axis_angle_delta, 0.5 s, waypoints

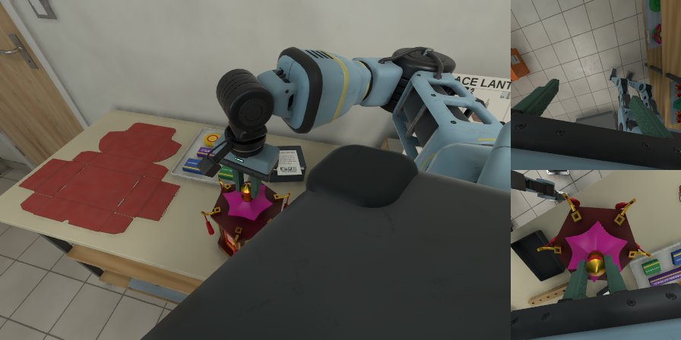R 357 -267 1009, 1 0 -100, 96 30 0, 26. L 279 402 1147, 1 0 -100, 0 -100 0, 110. Base. Head -45 46. Camera 124 -57 1394, 49 -49 -72, -71 -71 0

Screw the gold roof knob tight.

right position: 0.0 0.2 -0.1; rotation: 0.01 0.00 -1.00 63.7; gripper: 0.0
left position: 0.1 0.0 0.0; rotation: -0.64 0.76 -0.10 0.4
base: 0.0 0.0 0.0
